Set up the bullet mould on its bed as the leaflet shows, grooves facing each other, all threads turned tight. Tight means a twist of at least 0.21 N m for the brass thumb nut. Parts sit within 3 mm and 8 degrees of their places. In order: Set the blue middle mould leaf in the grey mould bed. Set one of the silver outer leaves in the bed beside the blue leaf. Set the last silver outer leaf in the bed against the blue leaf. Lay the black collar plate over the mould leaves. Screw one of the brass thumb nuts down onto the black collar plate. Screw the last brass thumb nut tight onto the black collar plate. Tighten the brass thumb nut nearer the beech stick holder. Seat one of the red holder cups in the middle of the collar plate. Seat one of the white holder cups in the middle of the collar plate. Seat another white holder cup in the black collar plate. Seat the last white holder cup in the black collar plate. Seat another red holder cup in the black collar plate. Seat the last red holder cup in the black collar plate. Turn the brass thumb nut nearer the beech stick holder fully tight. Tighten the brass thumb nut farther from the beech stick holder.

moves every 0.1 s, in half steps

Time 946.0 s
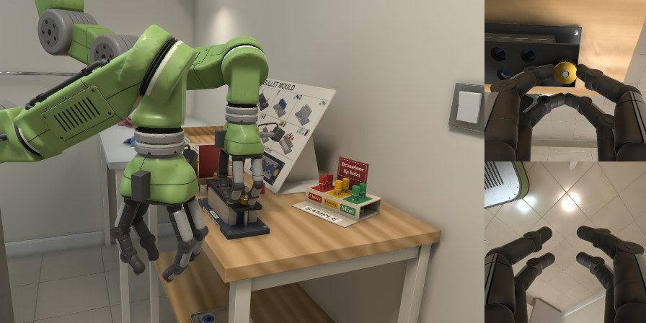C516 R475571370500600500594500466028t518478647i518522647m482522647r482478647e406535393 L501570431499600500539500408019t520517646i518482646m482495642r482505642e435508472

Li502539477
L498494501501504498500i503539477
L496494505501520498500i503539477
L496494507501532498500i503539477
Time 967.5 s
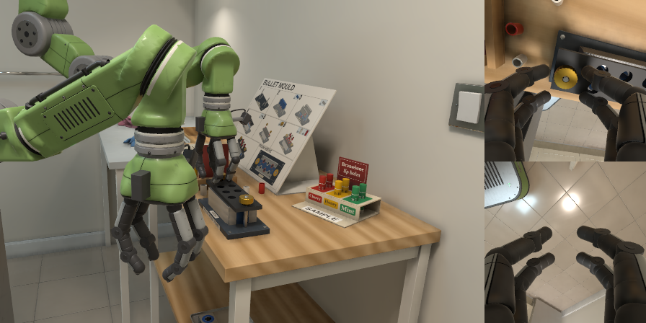C516 R475570370500600500594500466028t518478647i518522647m482522647r482478647e406534393 L488570468501600501556500417035t518525646i518475646m482474646r482526646e415519492

hold
hold
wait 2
L498500501498502501500
L498502499498504501500
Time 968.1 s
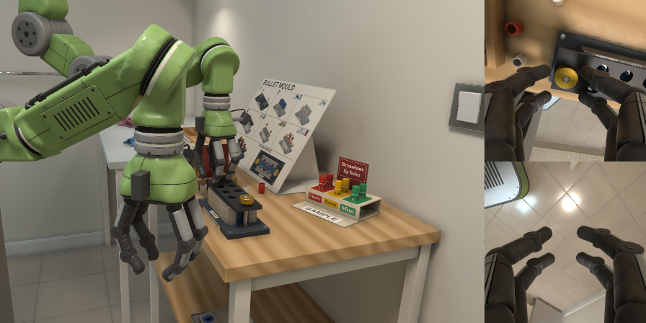C516 R475570370500600500594500466028t518478647i518522647m482522647r482478647e406534393 L488570468501600501556500417034t518525646i518475646m482475646r482525646e415519492

hold
hold
hold
L498496501
L494480498
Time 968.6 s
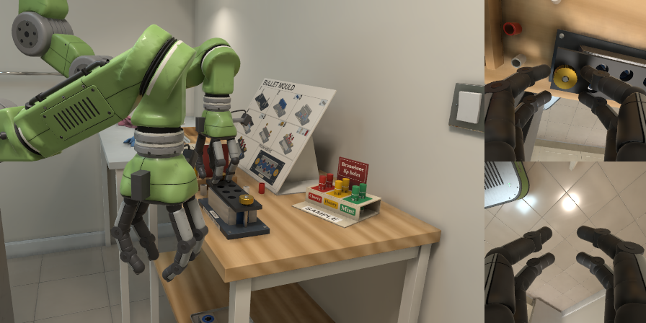C516 R475570370500600500594500466028t518478647i518522647m482522647r482478647e406534393 L488570467500600500554500416034t518525646i518475646m482475646r482525646e416519492

L491466495
L499460502
L516464517500498500500t500498500i500502500m500502500r500498500
L539484538i500503499m500504499r500497499
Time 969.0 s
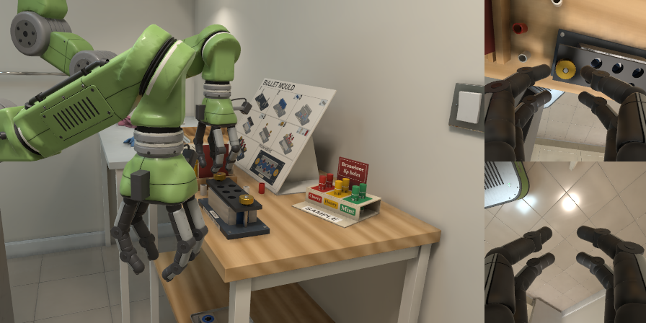C516 R475570370500600500594500466028t518478647i518522647m482522647r482478647e406534393 L489563468500600500555500416033t518525646i518475646m482475646r482525646e417516492

L558506553500498500500t500491497i500513496m500514496r500486496
L573524568500496500500t501500500i500500501m500501500r500500501
L578534571t500493498i500509498m500509498r500491498
L567538564501498498500t500503502i500495502m500495502r500505502
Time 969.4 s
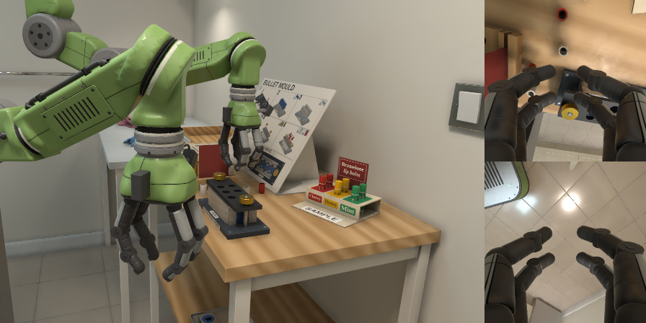C516 R475570370500600500594500466028t518478647i518522647m482522647r482478647e406534393 L504567481499600500557500418023t519520645i518481645m482482645r482519646e429514494

L551538549501498498500r500503501
L528534528
L511526511
L501514504
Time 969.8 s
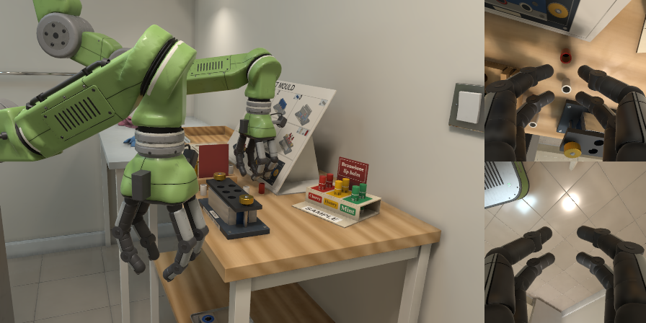C516 R475570370500600500594500466028t518478647i518522647m482522647r482478647e406534393 L512575488499600500557501418028t518522647i518478646m482479646r482522646e435514496

hold
hold
L498500499
L498502499
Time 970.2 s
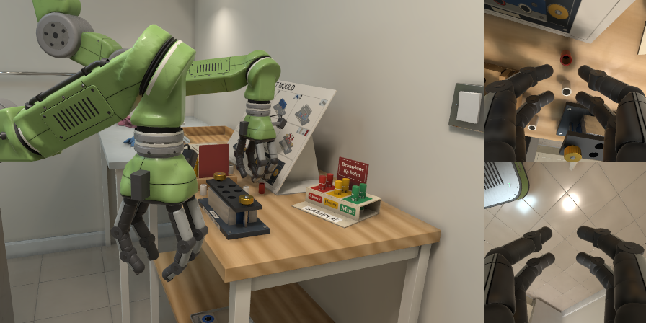C516 R475570370500600500594500466028t518478647i518522647m482522647r482478647e406534393 L512575488500600500557500418028t518522647i518478646m482479646r482522646e435515496

L499510502
L503520503
L503524505
L503522503t500497500i500502500m500502500r500498500
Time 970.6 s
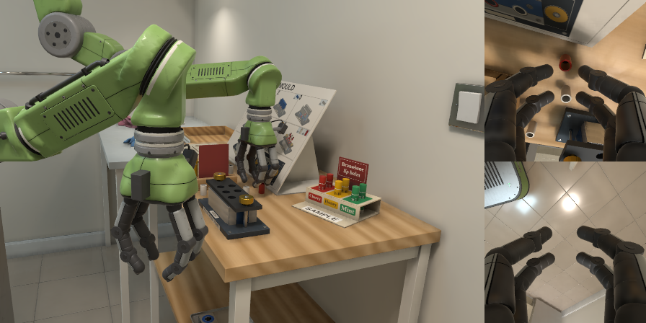C516 R475570370500600500594500466028t518478647i518522647m482522647r482478647e406534393 L513579489500600500557500418028t518522647i518478646m482478646r482522646e436516496

L501520502t500491500i500507500m500508500r500492500
L499516502t500494500i500506500m500505500r500494500
L498508501t500495498i500506498m500506498r500493498
Lt500498500i500501500m500501500r500499500
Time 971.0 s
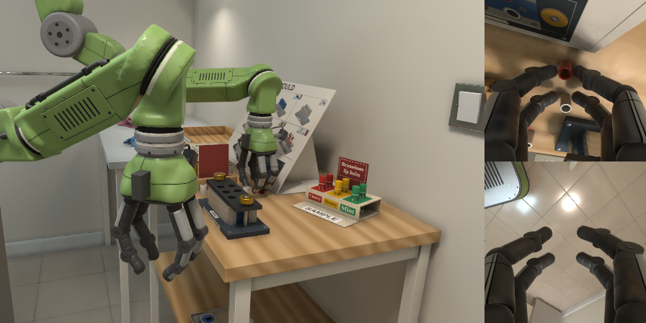C516 R475570370500600500594500466028t518478647i518522647m482522647r482478647e406534393 L513583489500600500557500418015t518515646i518484646m482484646r482516646e436516496

Lt500496500i500503500m500504500r500496500
Lt500502501i500497501m500502501
L498498499m500503501
Lt500496499i500504499m500503499r500497499
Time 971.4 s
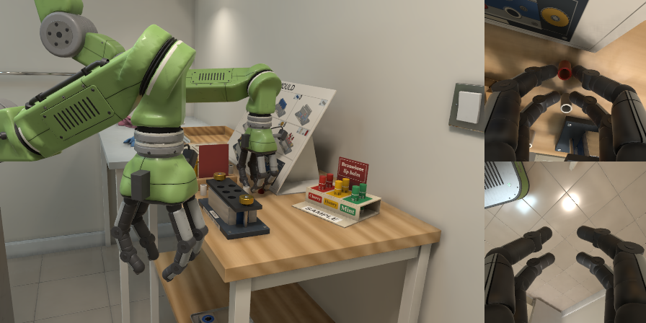C516 R475570370500600500594500466028t518478647i518522647m482522647r482478647e406534393 L513583489500600500557500418017t518515647i518483646m482487646r482512646e436516496

L498496499t500489497i500513496m500510496r500491496
L498482501t500485494i500520492m500516492r500484492
L496466499t500499499i500501499m500500501r500500501
L490450485501500498500t500494497i500508497m500503499r500497499
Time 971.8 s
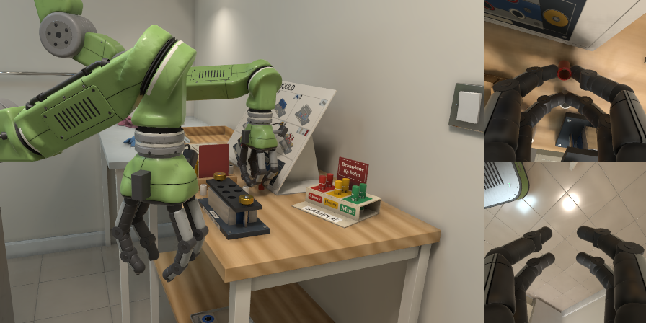C516 R475570370500600500594500466028t518478647i518522647m482522647r482478647e406534393 L513581489500600500557500418010t518512646i518485646m482494643r482506643e436516496

L480440468501502498500t500489495i500515494m500510496r500490496
L466438441503504497500t500487494i500519492m500514493r500486493
L454440419504508495500
L445456404504508495500i500519492m500513494r500487494
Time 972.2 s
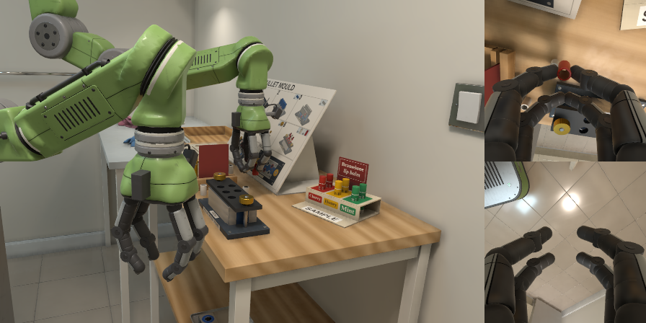C516 R475570370500600500594500466028t518478647i518522647m482522647r482478647e406534393 L507567477504600502555499416010t518511646i518485646m482494644r482505644e429515492

L443472397505508495500
L444488400505508495500
L449500407504508495500
L456510426502508494500
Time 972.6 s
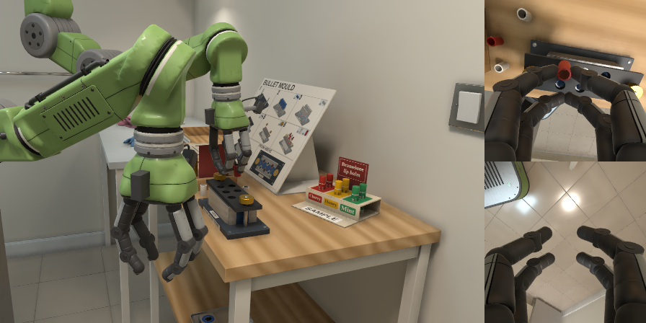C516 R475570370500600500594500466028t518478647i518522647m482522647r482478647e406534393 L497563458508600505550500414010t518511646i518485646m482494644r482505644e421516485

L468512443501506496500
L480516468
L490516485
L495512496
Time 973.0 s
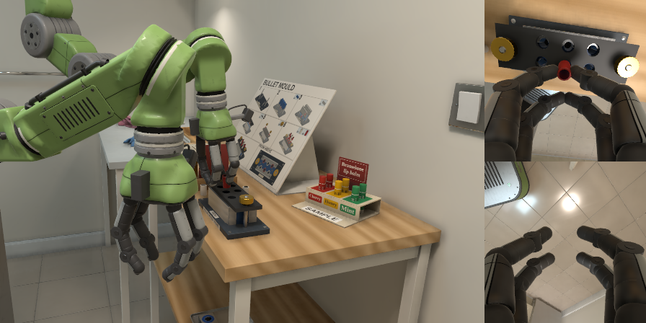C516 R475570370500600500594500466028t518478647i518522647m482522647r482478647e406534393 L491567447510599506547501412010t518511646i518485646m482494644r482505644e419518483

hold
hold
hold
L498498501499500498500
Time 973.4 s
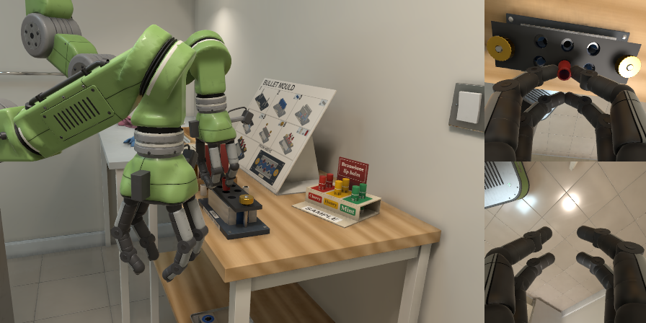C516 R475570370500600500594500466028t518478647i518522647m482522647r482478647e406534393 L491567447511599506547500412010t518511646i518485646m482494644r482505644e419518483

hold
L497500503497502497500
hold
L497500503496500499500
